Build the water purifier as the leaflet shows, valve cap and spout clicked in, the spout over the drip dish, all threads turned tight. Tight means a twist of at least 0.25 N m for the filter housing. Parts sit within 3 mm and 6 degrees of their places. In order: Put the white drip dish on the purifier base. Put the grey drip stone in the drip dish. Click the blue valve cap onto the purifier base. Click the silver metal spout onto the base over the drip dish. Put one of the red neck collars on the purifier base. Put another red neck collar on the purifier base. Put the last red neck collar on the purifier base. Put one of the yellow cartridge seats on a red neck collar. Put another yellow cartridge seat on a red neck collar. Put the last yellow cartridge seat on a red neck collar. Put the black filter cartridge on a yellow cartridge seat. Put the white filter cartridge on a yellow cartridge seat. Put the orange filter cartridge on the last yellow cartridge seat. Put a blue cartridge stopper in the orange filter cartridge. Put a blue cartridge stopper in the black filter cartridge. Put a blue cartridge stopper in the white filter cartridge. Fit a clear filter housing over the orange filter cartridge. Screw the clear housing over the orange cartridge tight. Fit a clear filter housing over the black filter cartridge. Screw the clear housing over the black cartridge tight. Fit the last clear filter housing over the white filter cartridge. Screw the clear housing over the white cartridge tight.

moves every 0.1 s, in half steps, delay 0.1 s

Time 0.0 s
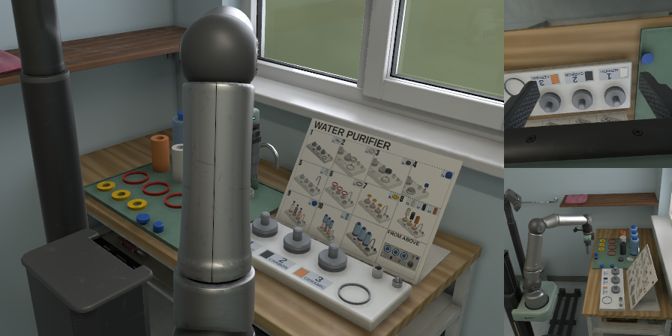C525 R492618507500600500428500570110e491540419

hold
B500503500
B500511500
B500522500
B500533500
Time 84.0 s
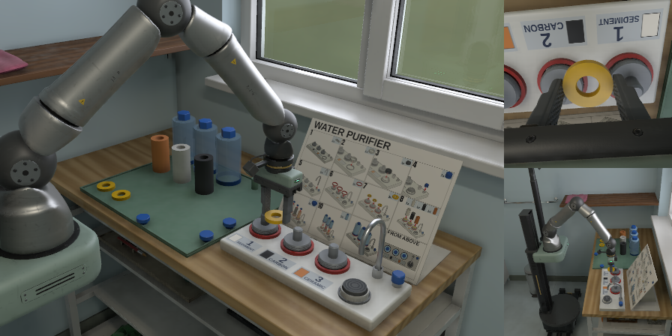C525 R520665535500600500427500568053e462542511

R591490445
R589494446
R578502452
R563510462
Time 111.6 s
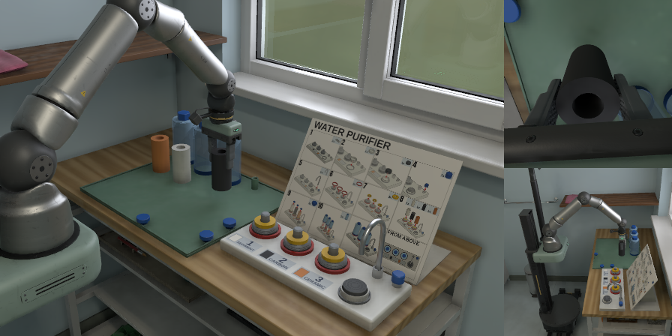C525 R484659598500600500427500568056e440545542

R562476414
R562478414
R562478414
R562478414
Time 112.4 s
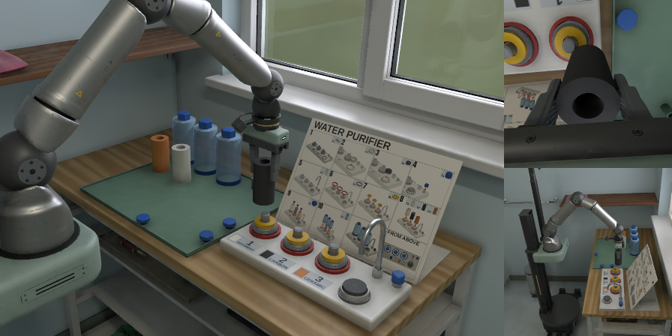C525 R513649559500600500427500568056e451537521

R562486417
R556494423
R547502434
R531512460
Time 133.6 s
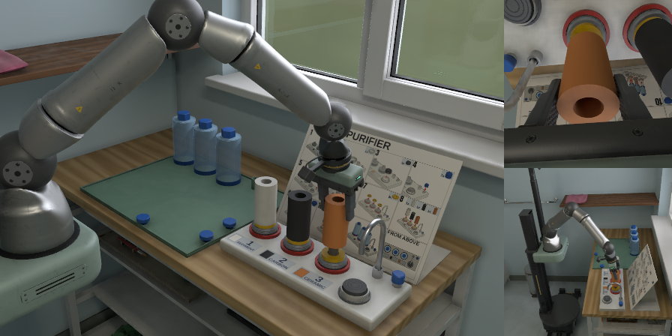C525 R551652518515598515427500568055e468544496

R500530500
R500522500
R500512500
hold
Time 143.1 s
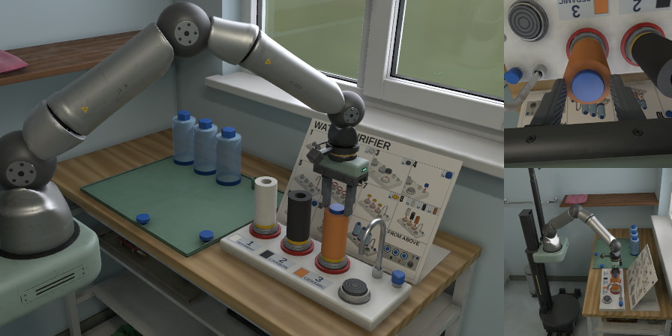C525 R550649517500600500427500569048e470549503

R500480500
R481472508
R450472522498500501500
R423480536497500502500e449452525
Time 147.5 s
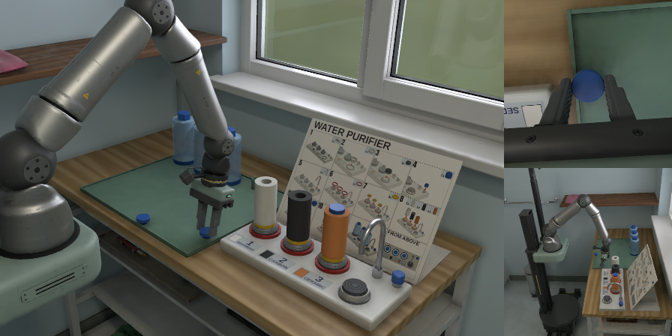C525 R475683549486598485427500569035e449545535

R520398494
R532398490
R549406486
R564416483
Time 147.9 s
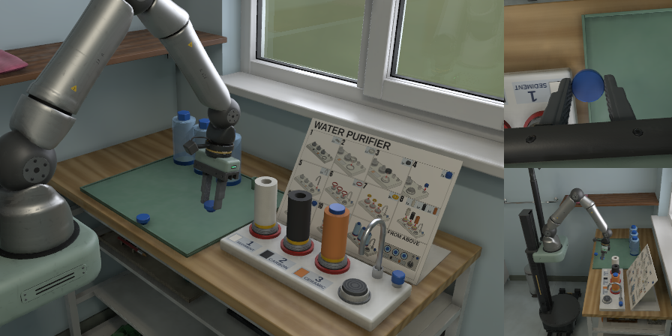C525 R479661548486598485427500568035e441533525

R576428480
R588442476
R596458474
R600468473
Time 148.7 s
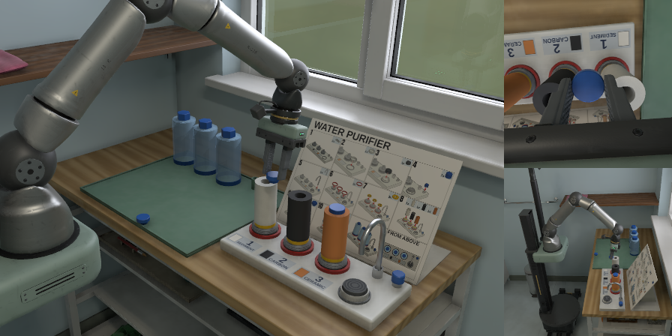C525 R521638537485598485427500569035e457540517

R551510487
R526516492
R508510497
hold
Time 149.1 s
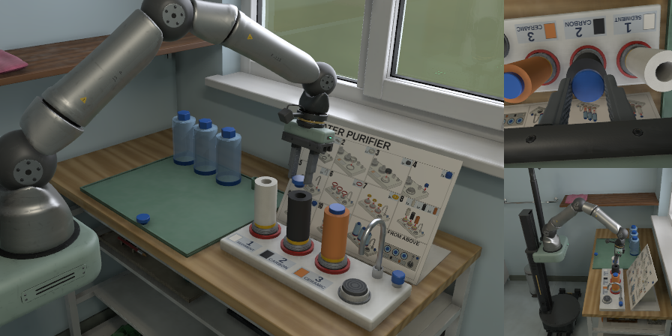C525 R531640535486598485427500569035e462544517

R500500500
hold
R500502500
R500508500
R500516500502500499500
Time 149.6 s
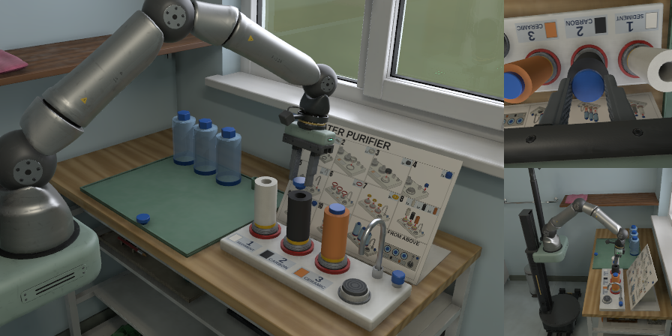C525 R531641535486598485427500569035e462545517

R501526502
R500530500
R500526500
R500518500
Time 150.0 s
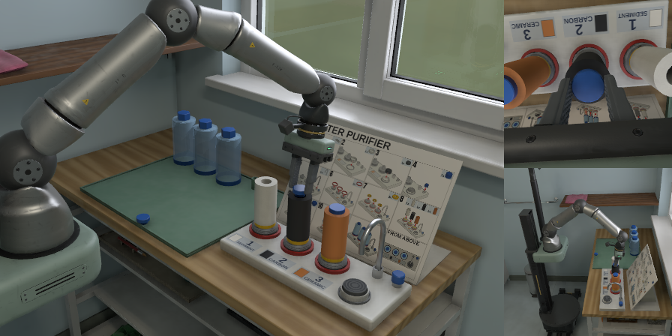C525 R531647535486598485427500569035e464547517

hold
hold
hold
R500500500500500500513
hold
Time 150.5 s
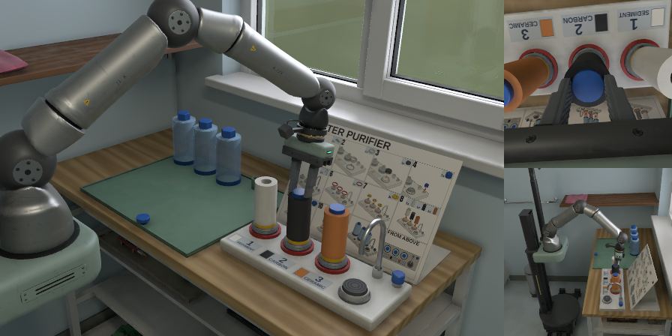C525 R531648535486598485427500569035e464547518

hold
hold
R500492500
R500478500
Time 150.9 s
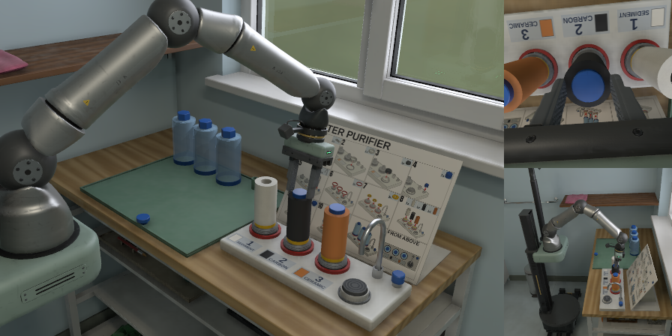C525 R531648535486598485427500569048e464547517

R481468508
R450468519
R424480527
R409500533
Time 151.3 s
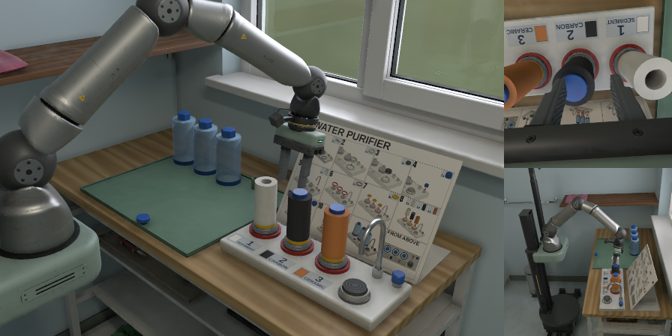C525 R524642538487598486427500569048e459542517

R405518535
R403528535
R404532534
R407534534
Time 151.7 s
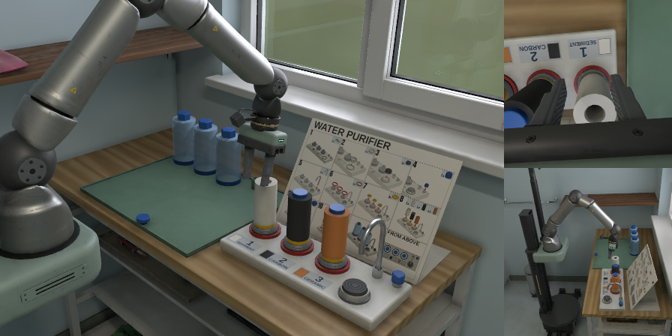C525 R502646545487598485427500568048e448534519

R407536534500500500503
R407536534
R407538534e466496528
R407538534
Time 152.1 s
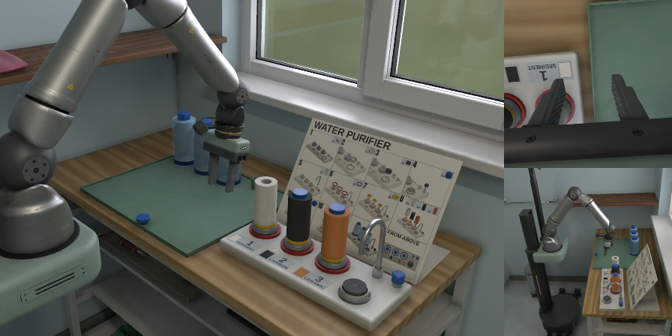C525 R479655553487598485427500569051e438531525

R407536534
R407536534
R407538534499500503500
R409538533
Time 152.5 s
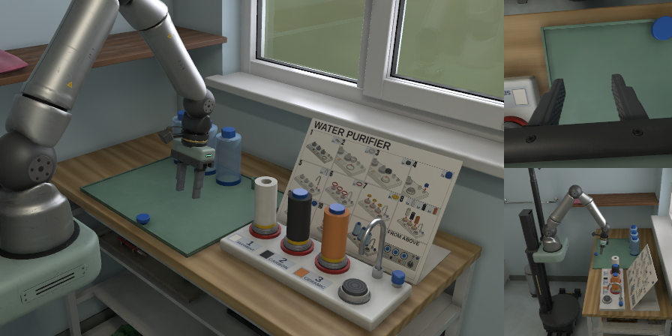C525 R460663560487598485427500568051e433531530

R409540533
R409544533500500500500
R419546531
R432546524
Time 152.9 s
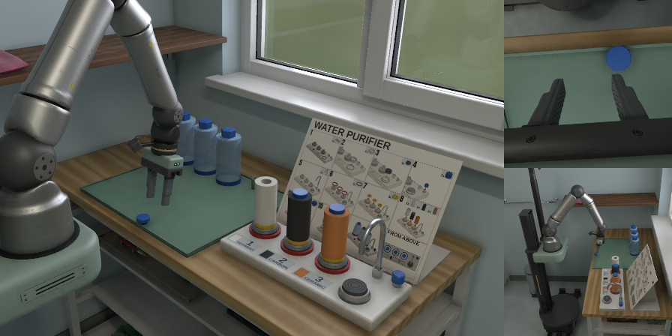C525 R440672567486598485427500568051e427534538

R454540517
R475532510
R491520504
hold
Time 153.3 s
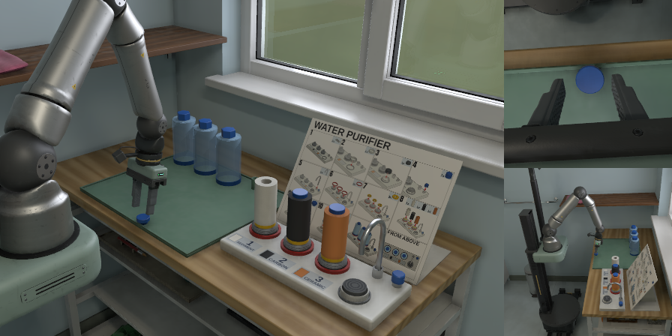C525 R431681570486598485427500568051e424540546

R500500500
hold
hold
R500512500
R500526500
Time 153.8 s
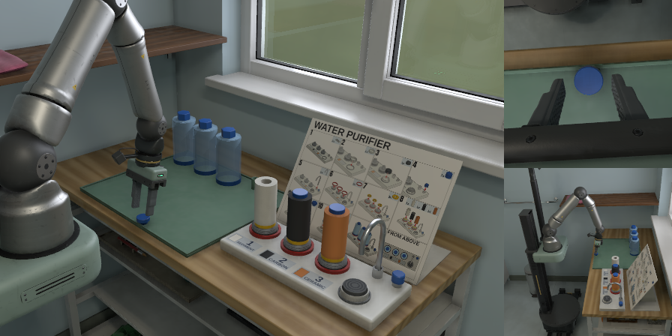C525 R431682570486598485427500568051e425541547

R500528500
R500522500
R500512500
hold
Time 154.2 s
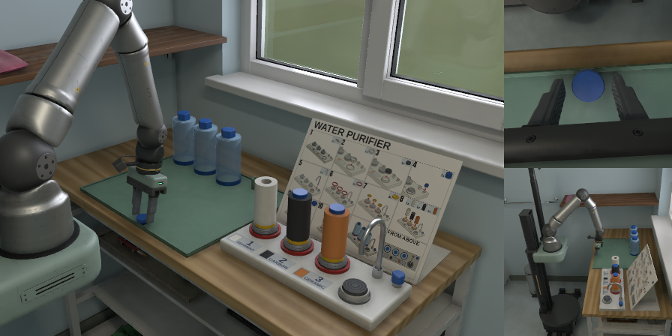C525 R431686570486598485427500568051e426544550

hold
R500500500500500500480
hold
hold
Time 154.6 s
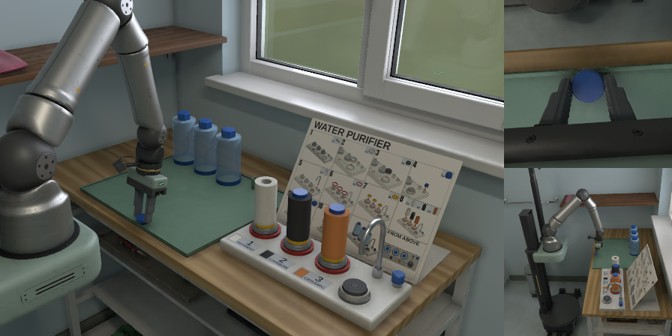C525 R431686570486598485427500568035e426544550

hold
R500500500500500500496
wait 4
R502486499
R506468498
R532450493
R559438487
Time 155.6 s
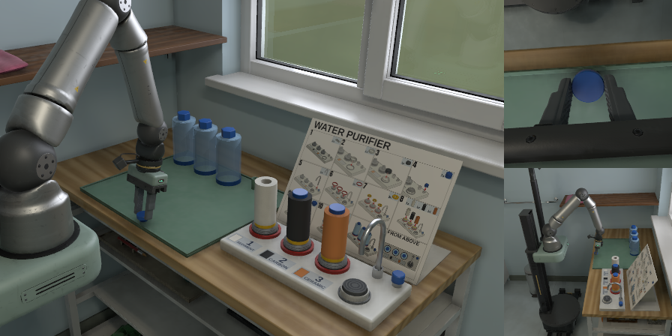C525 R432682569486598485427500568035e426540545

R578438483
R586442480
R590446480
R593446480
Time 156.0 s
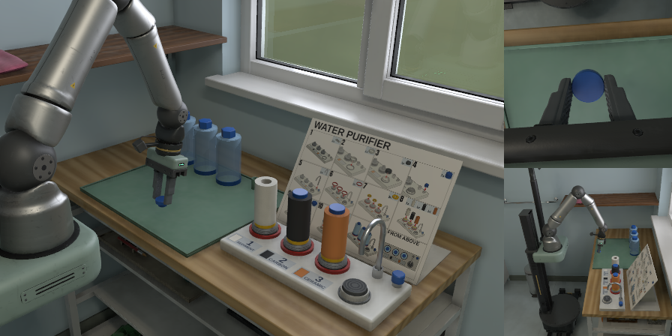C525 R448670566486598485427500569035e429534537

R593448480
R592450479
R592450479
R593450480
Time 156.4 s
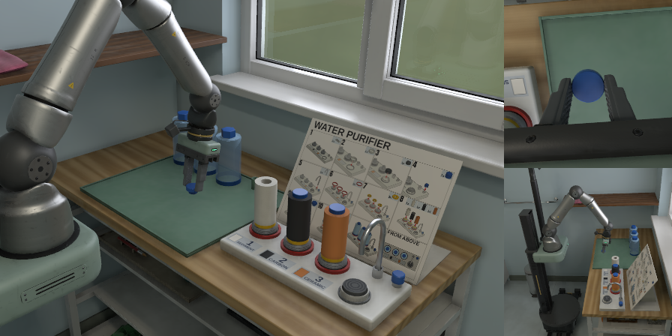C525 R471656561486598485427500569035e436531528

R593450480
R594452478
R594454478
R593456480
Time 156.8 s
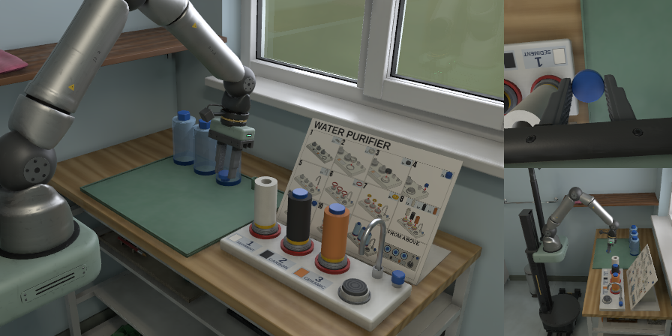C525 R489647557486598485427500569035e441532525

R587466482
R574480484
R548498489
R525510495
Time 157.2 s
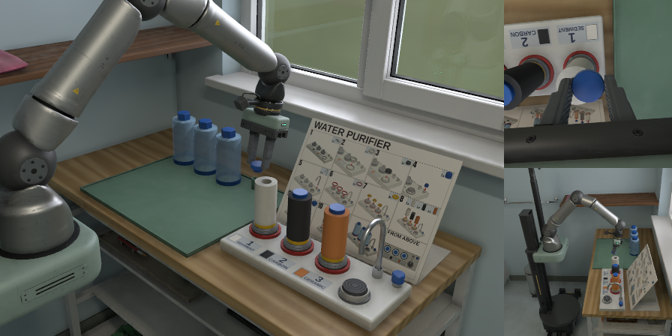C525 R510639553486598485427500569035e450538523

R509510499
hold
hold
R500500500
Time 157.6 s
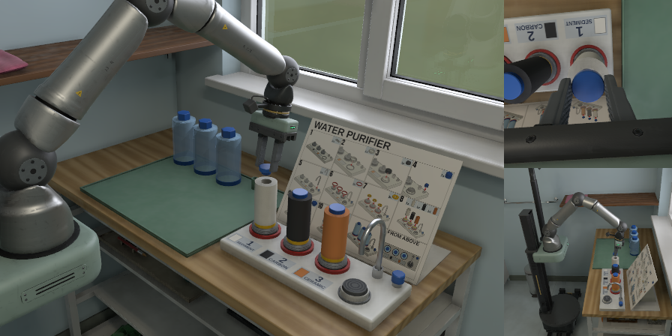C525 R512641553486598485427500568035e451539523

hold
R500508500
R500518500
R500526500
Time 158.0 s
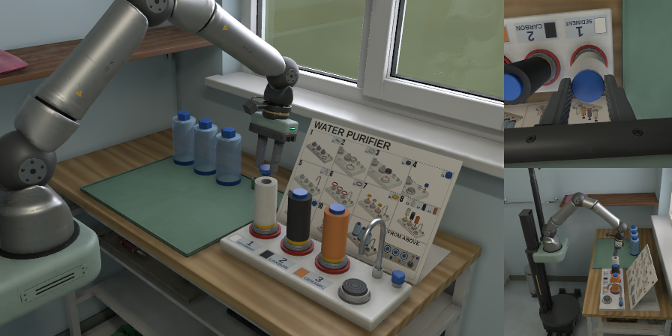C525 R512642553486598485427500568035e451539524

R500530500
R500526500
R500518500
R500508500
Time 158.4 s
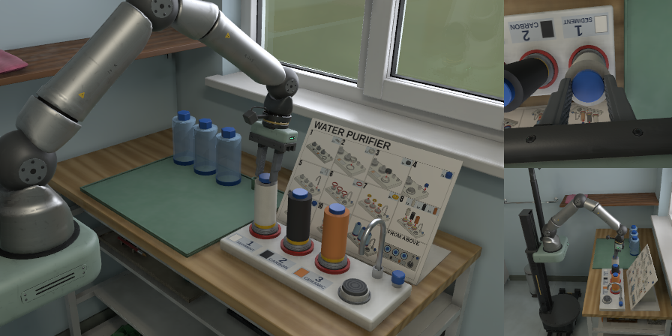C525 R512648553486598485427500569035e453541525

hold
hold
hold
R500500500500500500513
hold
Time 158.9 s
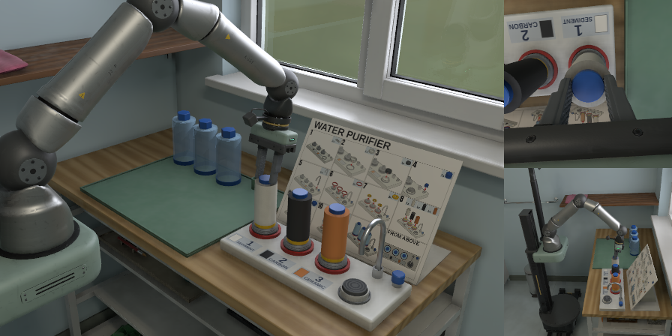C525 R512648553486598485427500569035e453542525

hold
hold
R500492500
R500480500
R494470519
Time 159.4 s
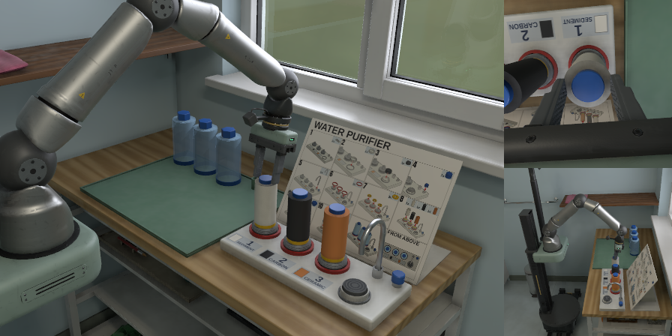C525 R512648553486598485427500569048e453541525

R484466552502500499500
R476470579504500495504
R474480593505500494500
R473490598505500497500
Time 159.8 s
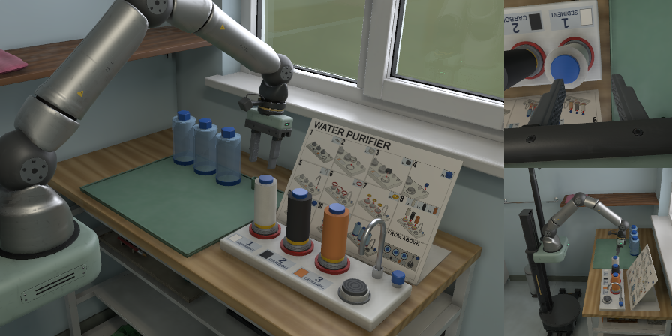C525 R509641563488598486427500569052e449540527

R471494600505500497500
R471494600505500494504
R470496598505500494500
R471498600507500496500
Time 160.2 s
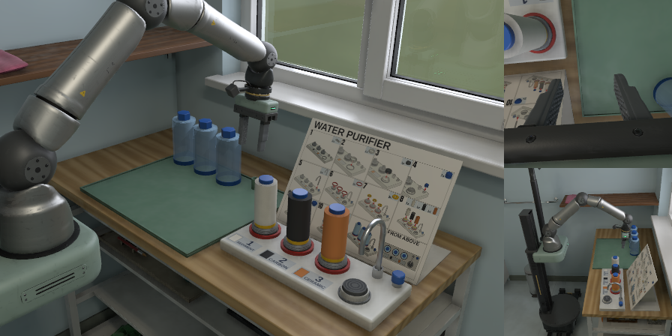C525 R502639585491599490427500569056e446543535

R471498600507500496500
R471496600505500494500
R471498600505500494500
R471502600507500496500
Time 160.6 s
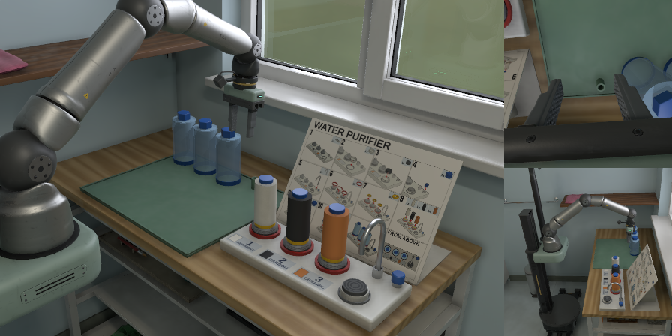C525 R495638607495600494427500569056e443550545

R470504598507500496500
R473510591505500494500
R477516576504500495500
R486520553503500498500
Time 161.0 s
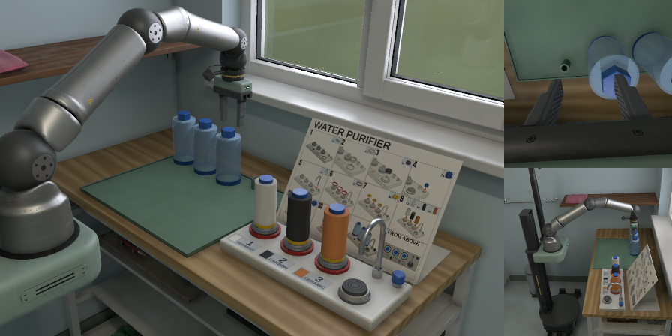C525 R488639628499600498427501569056e440561555

R493520529
R498516511
R499508506
hold
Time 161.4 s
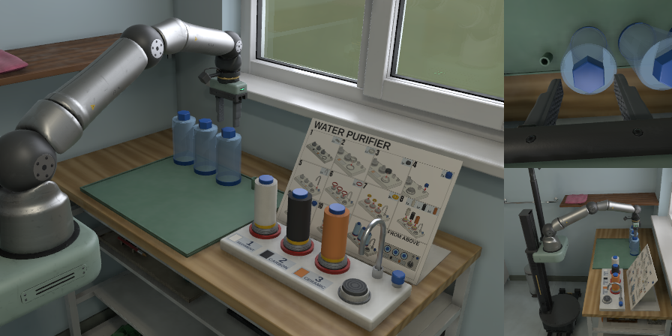C525 R486643636500600500427500569056e440570560

hold
hold
R502508499500502500500
R502518499
R500528500500502500500
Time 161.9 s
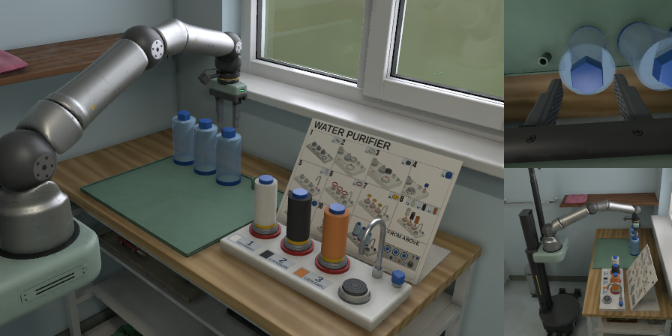C525 R486645636500600500428500569056e440571560

R500534500
R500528500
R500518500
hold
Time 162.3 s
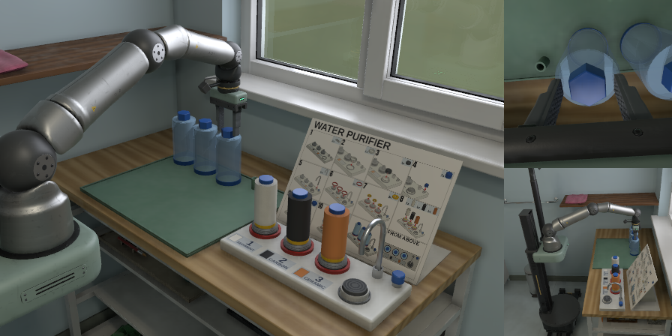C525 R486650636500600500428500570056e440572561

R500502500
R500500500500500500460
R500500500500500500460
R500500500500500500463
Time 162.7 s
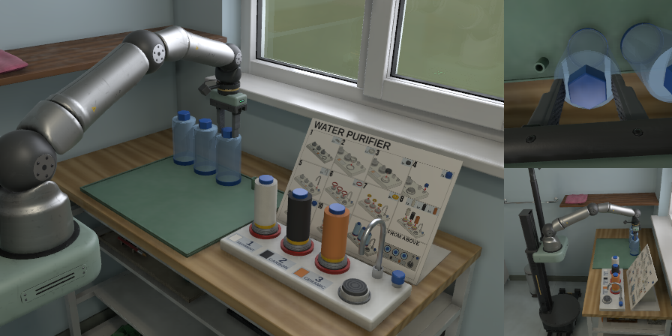C525 R486651636500600500428500570037e440573561

hold
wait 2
R500486500
R502466499500498500500
R504436492502488499500
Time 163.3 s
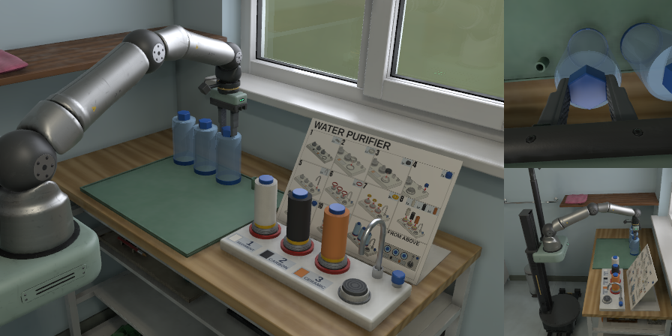C525 R486649636500600500428500570037e440572561

R509412482502478499500
R517404464500462500500
R527410450498448501500
R534420436500444500500
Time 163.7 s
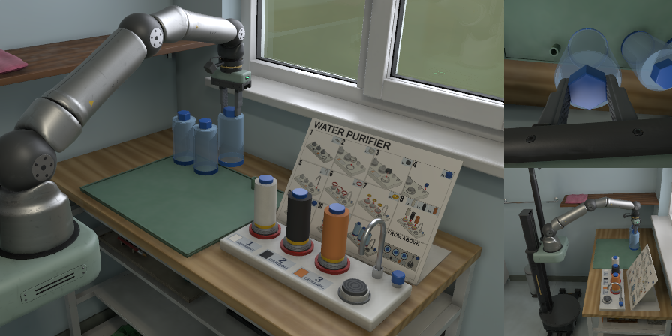C525 R490629629500600500412500547037e441560554

R539432425500442500500
R541442419500440500500
R545452416500440500500
R546458411500442500500
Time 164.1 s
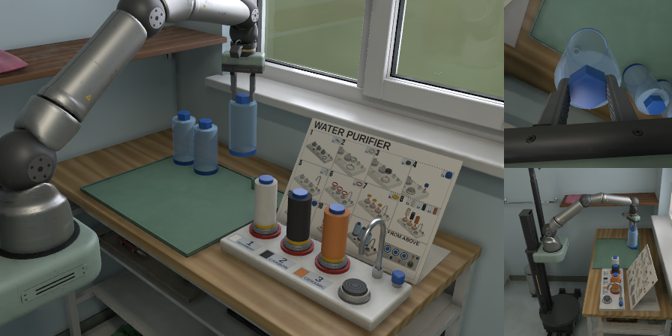C525 R498617614500600500400500509037e444549544

R548464407499442498500
R549470409499442498500
R549474409500442500500e510472447
R550478406500440500500
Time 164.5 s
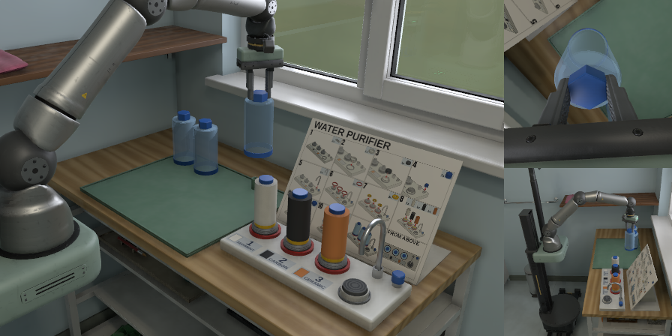C525 R511609591500600500409500459037e448538527

R550480406500440500500
R550482406498442501500
R550484406497442499500
R550484406499440498500
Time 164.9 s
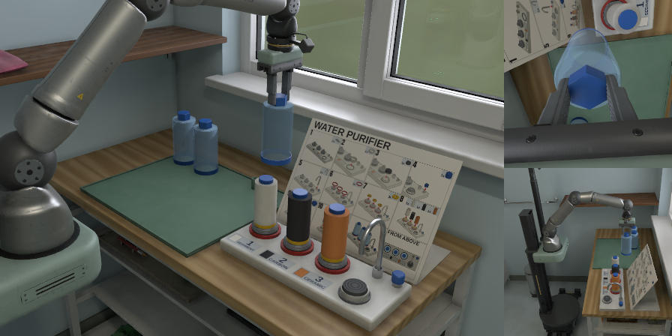C525 R522605570500600500436500423037e451534515

R549484404500440500500
R550486406500442500500
R550486406500442500500
R549484404500440500500
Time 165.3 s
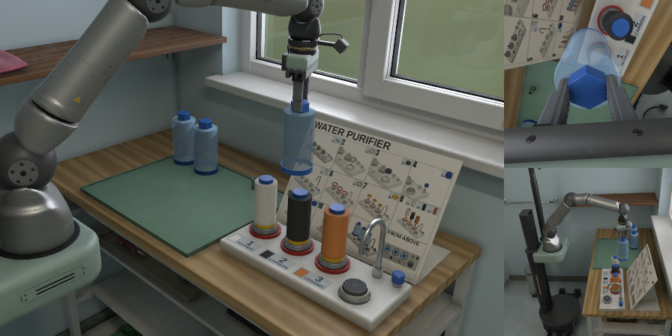C525 R532602552500600500471500404037e454533506

R550486406500442500500
R550488406500442500500
R551492407500446500500
R543502418500460500500e531522443
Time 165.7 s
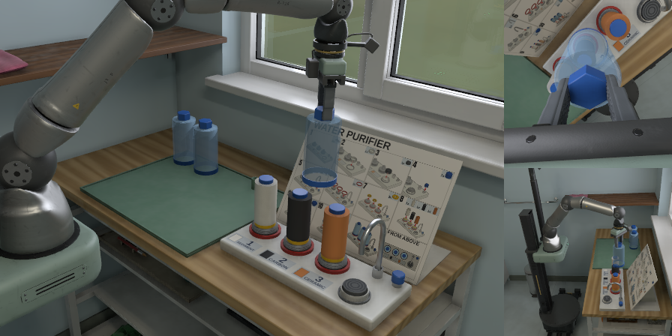C525 R543599530500600500515500401037e460535496

R536512432500474500500e536532422
R523514453500488500500e529528436
R513514477502496499500e514516467
R502510496e504506488
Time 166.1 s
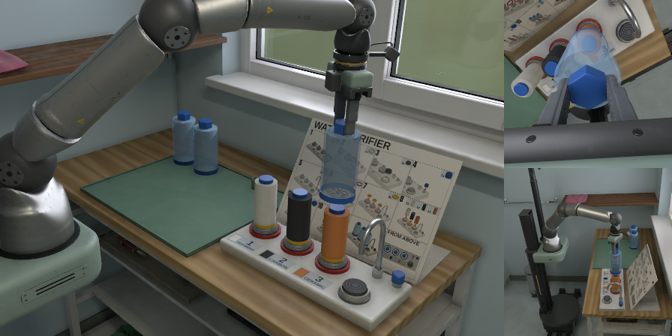C525 R550602517500600500532500405037e467541482

hold
hold
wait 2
R500512500
R500526500
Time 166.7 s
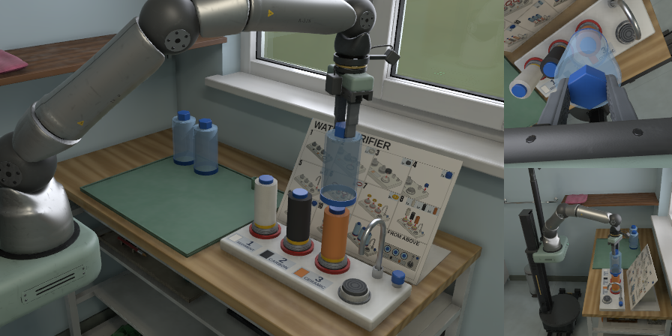C525 R550603517500600500532500405037e467542480

R500540500
R500552500
R499570498
R501584497
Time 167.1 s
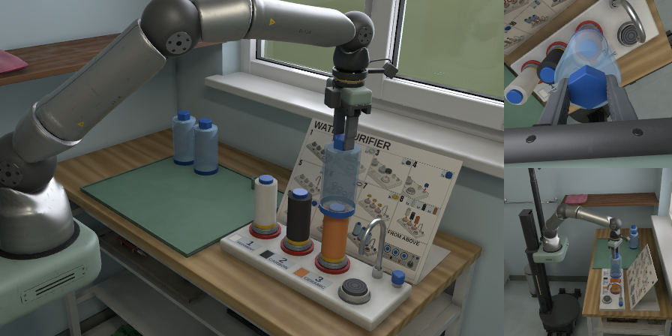C525 R550613517500600500532500405037e469544479

R502590499
R500588500
R498576501
R500560500
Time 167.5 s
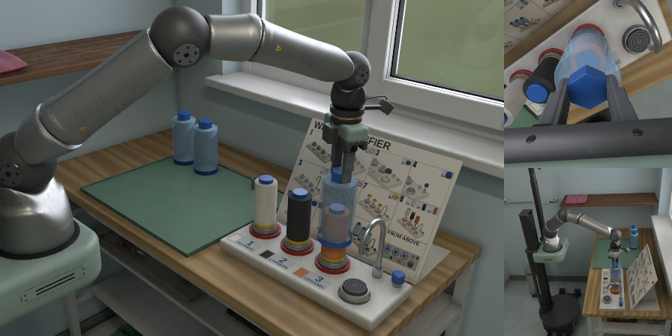C525 R550631517500600500532500405037e472548479

R500540500
R500524500
R500512500
hold
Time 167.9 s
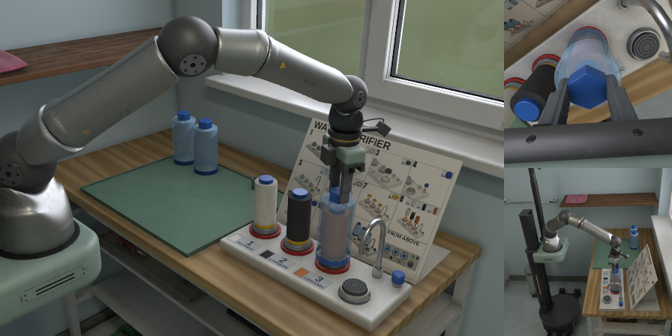C525 R550641517500600500532500405037e475551479

hold
R500500500500546500500
R500500500500594500500
R500500500500608500500
